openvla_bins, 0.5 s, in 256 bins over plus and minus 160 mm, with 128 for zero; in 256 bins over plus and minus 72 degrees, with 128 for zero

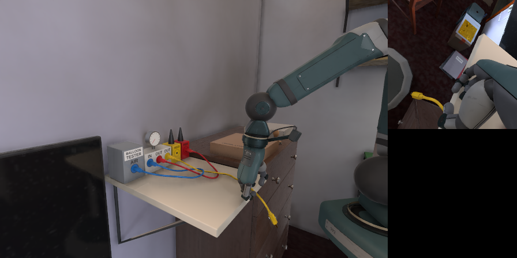R 180 173 556, 38 75 55, -68 63 -38, 12, tips 17 28 107, 18 66 108, 7 44 74. Base. Camera 298, 0 -98 -19

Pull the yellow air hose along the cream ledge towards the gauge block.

138 144 136 132 99 126 32 128 128 128 128 128 128 128 128 128 128 128 128
